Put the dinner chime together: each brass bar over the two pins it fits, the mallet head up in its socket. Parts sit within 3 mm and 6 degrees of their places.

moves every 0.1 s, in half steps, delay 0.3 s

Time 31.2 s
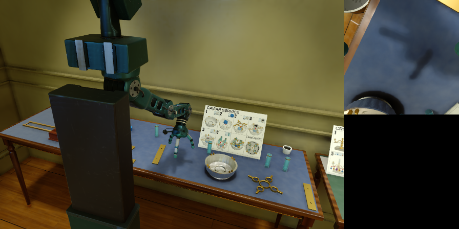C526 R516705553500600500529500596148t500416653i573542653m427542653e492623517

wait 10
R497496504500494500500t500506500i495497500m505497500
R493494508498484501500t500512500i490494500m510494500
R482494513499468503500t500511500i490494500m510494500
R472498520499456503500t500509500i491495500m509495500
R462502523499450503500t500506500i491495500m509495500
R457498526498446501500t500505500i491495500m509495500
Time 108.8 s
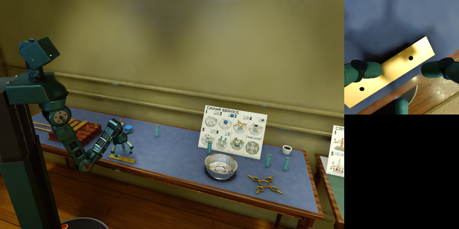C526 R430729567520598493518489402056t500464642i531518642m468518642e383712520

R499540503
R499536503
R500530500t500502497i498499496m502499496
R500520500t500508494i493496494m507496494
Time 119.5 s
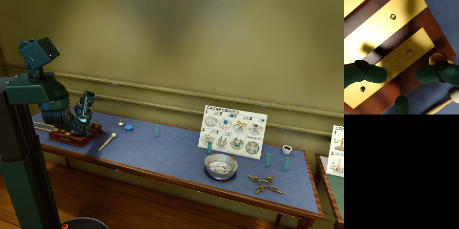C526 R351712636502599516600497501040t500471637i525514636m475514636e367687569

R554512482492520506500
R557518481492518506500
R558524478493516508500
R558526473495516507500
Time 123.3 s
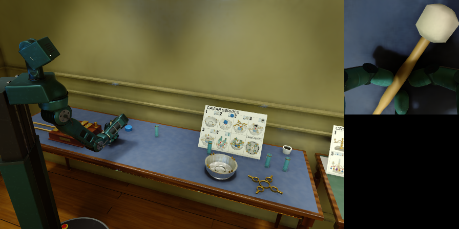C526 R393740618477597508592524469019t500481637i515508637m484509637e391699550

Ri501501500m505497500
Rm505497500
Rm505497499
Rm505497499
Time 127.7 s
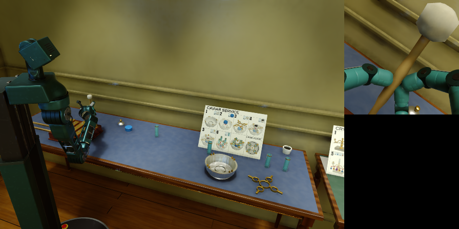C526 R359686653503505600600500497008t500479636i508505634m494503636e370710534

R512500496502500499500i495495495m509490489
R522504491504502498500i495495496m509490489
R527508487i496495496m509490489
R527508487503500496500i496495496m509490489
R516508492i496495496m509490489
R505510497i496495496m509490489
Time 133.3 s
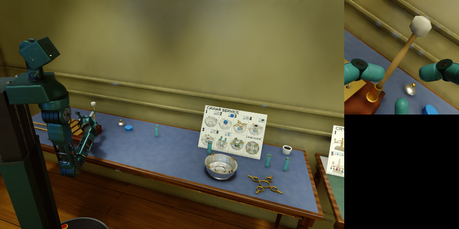C526 R364695631503503600600498497048t500468637i528516637m472516637e368714511

done
